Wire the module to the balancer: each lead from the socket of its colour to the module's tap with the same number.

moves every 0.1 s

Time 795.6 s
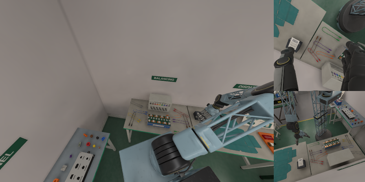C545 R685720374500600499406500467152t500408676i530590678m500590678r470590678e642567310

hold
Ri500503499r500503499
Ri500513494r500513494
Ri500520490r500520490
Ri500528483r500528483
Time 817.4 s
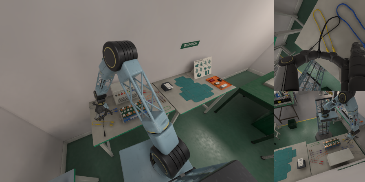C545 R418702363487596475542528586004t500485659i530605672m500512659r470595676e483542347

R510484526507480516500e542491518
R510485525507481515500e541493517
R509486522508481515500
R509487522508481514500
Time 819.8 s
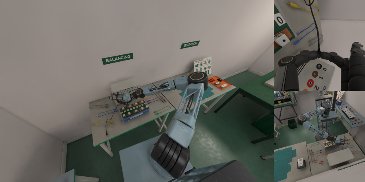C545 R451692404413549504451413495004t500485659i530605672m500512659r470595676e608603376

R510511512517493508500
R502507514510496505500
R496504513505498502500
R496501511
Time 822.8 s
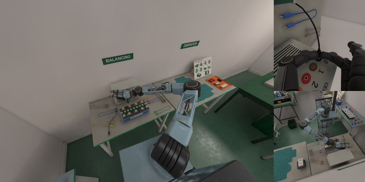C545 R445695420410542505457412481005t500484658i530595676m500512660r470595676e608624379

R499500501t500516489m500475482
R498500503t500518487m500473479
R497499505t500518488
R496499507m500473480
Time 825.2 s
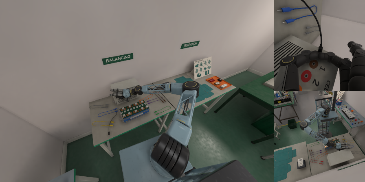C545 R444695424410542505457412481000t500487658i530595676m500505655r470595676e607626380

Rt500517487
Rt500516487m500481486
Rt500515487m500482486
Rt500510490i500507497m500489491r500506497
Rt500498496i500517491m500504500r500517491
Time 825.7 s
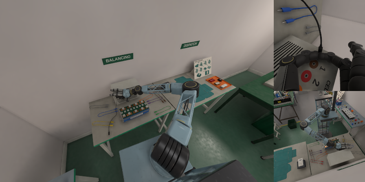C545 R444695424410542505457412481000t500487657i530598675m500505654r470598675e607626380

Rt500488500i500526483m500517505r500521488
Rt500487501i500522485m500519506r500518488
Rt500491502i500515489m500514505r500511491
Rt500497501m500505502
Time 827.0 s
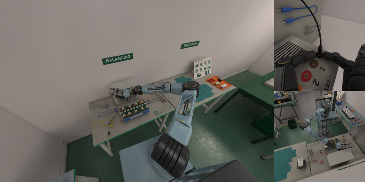C545 R444695424410542505457412481018t500478658i530623659m500519660r470622659e607626380

R495501493
R495501491
R497501492
hold
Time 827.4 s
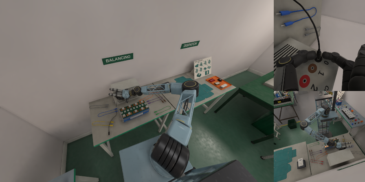C545 R442696421410542505457412481015t500480658i530623659m500518660r470624657e606625380

R499501498
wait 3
Rt500502500i500502498m500498500
Rt500504500m500496500
Rt500504500
Rt500499500m500496501
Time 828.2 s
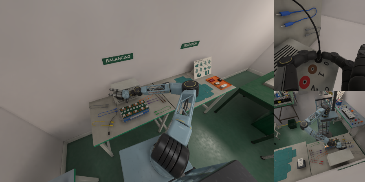C545 R442696421410542505457412481010t500482658i530622659m500515660r470624657e606625380

Rt500499500m500500501
Rt500506497i500501499m500491495r500497503
Rt500514492i500498502m500481487r500493506
Rt500519488i500494505m500473480r500493506
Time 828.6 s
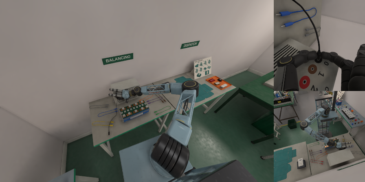C545 R442696421410542505457412481006t500483657i530621661m500513659r470622659e606625380

Rt500517489i500492506m500475482r500492506
Rt500517490i500492506m500473482r500492506
Ri500494504r500492506
Ri500498501r500492505
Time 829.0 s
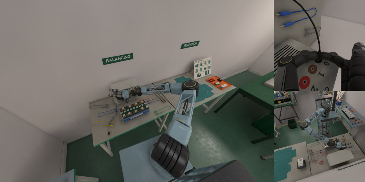C545 R442696421410542505457412481005t500484656i530608670m500512658r470612667e606625380

Rr500492505
Ri500502498r500492505
R500500500r500492505
R499500502r500493504
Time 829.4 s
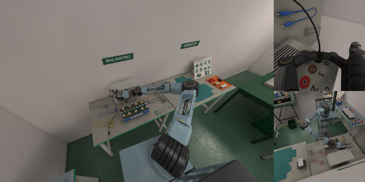C545 R442696421410542505457412481005t500484657i530603674m500512659r470603673e606625380

R497500504
R496500507
R495500509
R494500511r500498501
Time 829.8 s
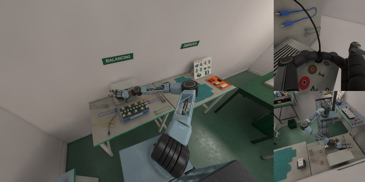C545 R441696422410542505457412481005t500485656i530602674m500512658r470599675e605626381

R494500512
hold
hold
R495500511
hold
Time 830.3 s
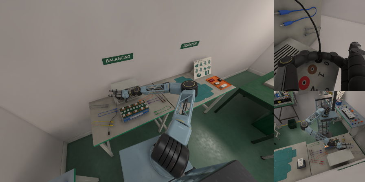C545 R441696422410542505458412481004t500485655i530602674m500512658r470597676e604626382

hold
R494500513
R493500515
hold
hold
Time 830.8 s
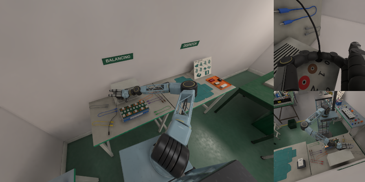C545 R441696423410542505458412481005t500484655i530602674m500512657r470597676e604626382

hold
R494500510t500513494i500505497m500479488
R495500508t500504498i500502499m500492497
R496500507t500499500i500501500m500499500
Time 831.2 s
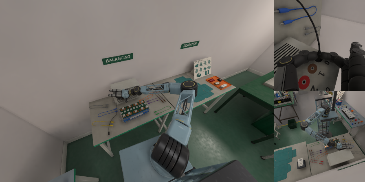C545 R441696423410542505458412481006t500483655i530603673m500512658r470597676e604626382

R496500505m500499500
R497500502m500500499
R500500498t500499500i500498501m500500499
R504498498t500497500i500503499m500504500r500505497
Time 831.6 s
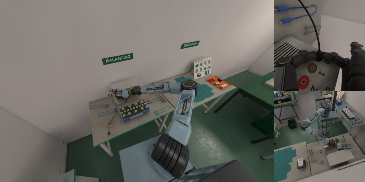C545 R441696423410542505457412481010t500482655i530602674m500514658r470597676e604626381

R509495498t500496501
R516488498499501500500i500503498m500504501
R520482497496502499500i500508495r500509495
R519476494490505498500t500500501m500502501r500515491
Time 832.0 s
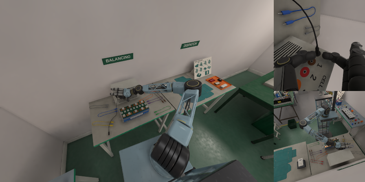C545 R447691422410543506456411485017t500478656i530606672m500518659r470606671e609622378

R514474491483508497500t500500501i500515489m500502501r500516489
R506474488477511497500t500500501i500510492r500512491
R501475488472514496500t500500501m500501501
R497474486469515495500i500513489r500508493
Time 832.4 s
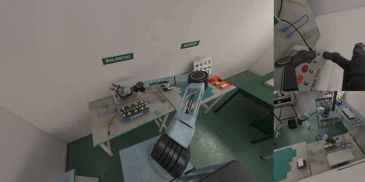C545 R450681418413550505453415523018t500478657i530612667m500520660r470617664e607601375

R496473486468516495500t500500501
R495475484468516495500r500508493
R496476484469517494500i500505496r500505496
R495477481471516492500i500504497r500505496
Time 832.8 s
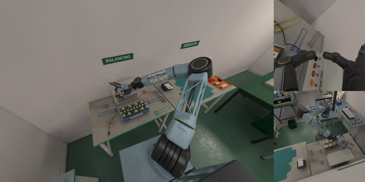C545 R448671411418558502458439567019t500478658i530623658m500520660r470623658e597575372

R494477479472516491500i500502498r500502498e466440482
R494479477473517490500e466446480
R494481476474518489500e465450478
R493483474474518488500i500502498r500503498e461451476
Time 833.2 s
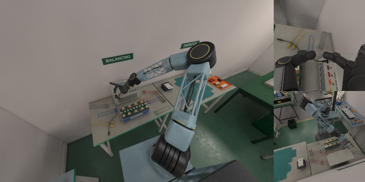C545 R446663402428569497472474592019t500478658i530622659m500520660r470622659e583552364

R491486473475518487500e459456477
R492489473476518486500r500502498e457459476
R492493472478519485500i500503497e453461474
R492495470479520484500e448462472
